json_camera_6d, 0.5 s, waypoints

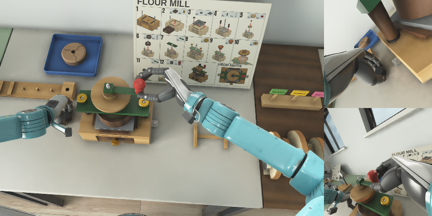R -52 -54 754, -92 12 38, -4 -98 20, 23, tips 15 27 125, 24 67 125, 7 62 126. L -323 27 975, -1 41 91, -7 91 -41, 25, tips 16 -26 124, 24 -66 125, 6 -65 125. Base. Camera 918, 2 -42 -91
{"right": {"position": [-0.052, -0.054, 0.754], "rotation": [-0.397, -0.168, -0.902, -0.045, -0.978, 0.202], "gripper": 0.023, "thumb": [0.015, 0.027, 0.125], "index": [0.024, 0.067, 0.125], "middle": [0.007, 0.062, 0.126]}, "left": {"position": [-0.323, 0.027, 0.975], "rotation": [0.998, 0.065, -0.014, -0.065, 0.908, -0.414], "gripper": 0.025, "thumb": [0.016, -0.026, 0.124], "index": [0.024, -0.066, 0.125], "middle": [0.006, -0.065, 0.125]}, "base": [0.000, 0.000, 0.000]}

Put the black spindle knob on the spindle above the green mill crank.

{"right": {"position": [-0.053, -0.054, 0.753], "rotation": [-0.397, -0.168, -0.902, -0.045, -0.978, 0.202], "gripper": 0.020, "thumb": [0.015, 0.028, 0.125], "index": [0.024, 0.067, 0.125], "middle": [0.007, 0.061, 0.125]}, "left": {"position": [-0.322, 0.016, 0.951], "rotation": [0.998, 0.065, -0.015, -0.065, 0.908, -0.414], "gripper": 0.010, "thumb": [0.016, -0.040, 0.120], "index": [0.023, -0.060, 0.124], "middle": [0.006, -0.059, 0.123]}, "base": [0.000, 0.000, 0.000]}
